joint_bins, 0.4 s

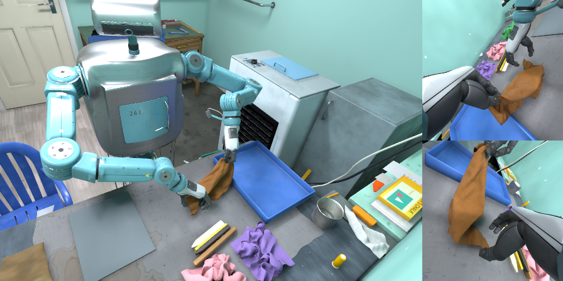R joints 84 19 -100 90 62 -40 23, 492 39 51, 0 1 -100, 52 86 0, 50, tips 15 14 125, 21 79 125, 4 79 126. L joints 50 61 -45 135 52 -80 42, 427 217 158, -4 1 -100, -94 34 4, 0, tips 13 -42 124, 22 -51 126, 4 -54 124. Torso joints 298. Base. Camera 945 -253 814, -62 46 -64, 53 84 9

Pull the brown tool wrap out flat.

128 123 127 121 137 130 115 133 128 128 128 128 128 128 128 128 128 128 128 128 128 128 128 128 0 128 128 128 128 128 128 128 128 128 128 128 128 128
